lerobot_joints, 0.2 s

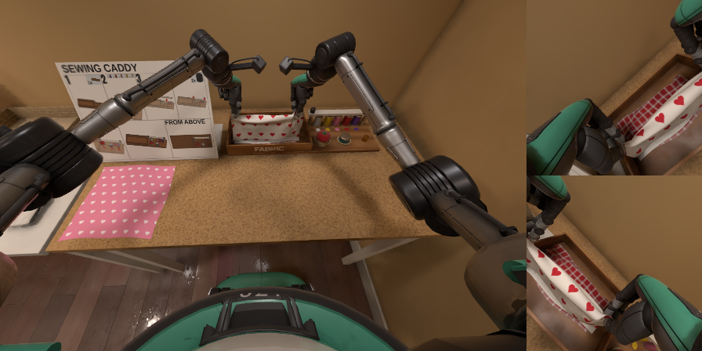R joints 59 21 -35 81 35 -84 17, 634 -134 936, -8 0 -100, 97 22 -8, 0, tips 15 31 124, 22 45 124, 6 44 124, -11 43 56, -22 42 51. L joints 77 24 -66 77 48 -76 42, 635 66 937, -8 0 -100, -99 12 8, 0, tips 16 -28 123, 22 -42 123, 5 -40 121, -10 -43 56, -22 -42 51. Torso joints 253. Base. Camera 126 -3 1294, 57 -2 -82, -4 -100 0
{"right_j1.pos": 58.6, "right_j2.pos": 21.0, "right_j3.pos": -34.5, "right_j4.pos": 80.6, "right_j5.pos": 35.2, "right_j6.pos": -83.7, "right_j7.pos": 16.6, "right_grip.pos": 0, "right_thumb_x.pos": 15.4, "right_thumb_y.pos": 31.4, "right_thumb_z.pos": 124.0, "right_index_x.pos": 21.7, "right_index_y.pos": 45.4, "right_index_z.pos": 123.8, "right_middle_x.pos": 5.7, "right_middle_y.pos": 43.8, "right_middle_z.pos": 123.9, "right_ring_x.pos": -10.5, "right_ring_y.pos": 42.6, "right_ring_z.pos": 55.6, "right_little_x.pos": -22.0, "right_little_y.pos": 41.7, "right_little_z.pos": 50.8, "left_j1.pos": 77.0, "left_j2.pos": 23.8, "left_j3.pos": -66.1, "left_j4.pos": 77.4, "left_j5.pos": 47.6, "left_j6.pos": -75.6, "left_j7.pos": 41.6, "left_grip.pos": 0, "left_thumb_x.pos": 16.0, "left_thumb_y.pos": -27.6, "left_thumb_z.pos": 123.3, "left_index_x.pos": 22.3, "left_index_y.pos": -41.6, "left_index_z.pos": 122.5, "left_middle_x.pos": 4.7, "left_middle_y.pos": -39.7, "left_middle_z.pos": 121.2, "left_ring_x.pos": -10.5, "left_ring_y.pos": -42.8, "left_ring_z.pos": 55.8, "left_little_x.pos": -22.0, "left_little_y.pos": -41.9, "left_little_z.pos": 50.6, "t1.pos": 252.8, "forward.pos": 0.0, "left.pos": 0.0, "turn_left.pos": 0.0}

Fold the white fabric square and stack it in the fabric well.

{"right_j1.pos": 58.6, "right_j2.pos": 21.0, "right_j3.pos": -34.6, "right_j4.pos": 80.5, "right_j5.pos": 35.2, "right_j6.pos": -83.7, "right_j7.pos": 16.6, "right_grip.pos": 0, "right_thumb_x.pos": 17.5, "right_thumb_y.pos": 52.4, "right_thumb_z.pos": 116.8, "right_index_x.pos": 19.8, "right_index_y.pos": 36.9, "right_index_z.pos": 119.7, "right_middle_x.pos": 4.7, "right_middle_y.pos": 37.1, "right_middle_z.pos": 118.9, "right_ring_x.pos": -10.8, "right_ring_y.pos": 42.6, "right_ring_z.pos": 55.8, "right_little_x.pos": -21.5, "right_little_y.pos": 41.7, "right_little_z.pos": 50.8, "left_j1.pos": 77.0, "left_j2.pos": 23.8, "left_j3.pos": -66.1, "left_j4.pos": 77.3, "left_j5.pos": 47.6, "left_j6.pos": -75.6, "left_j7.pos": 41.6, "left_grip.pos": 0, "left_thumb_x.pos": 17.3, "left_thumb_y.pos": -43.2, "left_thumb_z.pos": 119.2, "left_index_x.pos": 20.1, "left_index_y.pos": -36.9, "left_index_z.pos": 120.3, "left_middle_x.pos": 5.1, "left_middle_y.pos": -37.3, "left_middle_z.pos": 119.7, "left_ring_x.pos": -10.7, "left_ring_y.pos": -43.0, "left_ring_z.pos": 55.8, "left_little_x.pos": -21.6, "left_little_y.pos": -41.9, "left_little_z.pos": 50.6, "t1.pos": 252.8, "forward.pos": 0.2, "left.pos": 0.0, "turn_left.pos": 0.0}
